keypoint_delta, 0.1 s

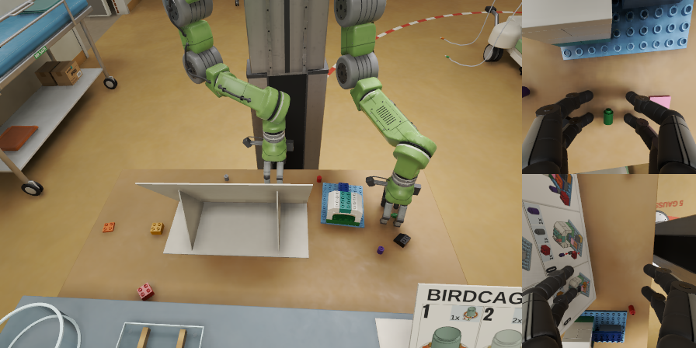R -2 709 663, 0 100 0, 13 0 99, 100, tips 19 -58 147, 18 58 146, -18 58 147, -18 -58 146. L 332 785 552, 0 100 0, 29 0 96, 46, tips 19 31 147, 18 -31 147, -18 -31 147, -18 31 147. Base. Camera 802, -5 73 68, 100 7 0

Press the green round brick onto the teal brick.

R500500500501500505499500496t500500500i500500500m500499500r500500500 L499502501503501503500501494t500501499i500500500m500500500r500500500 B500500500
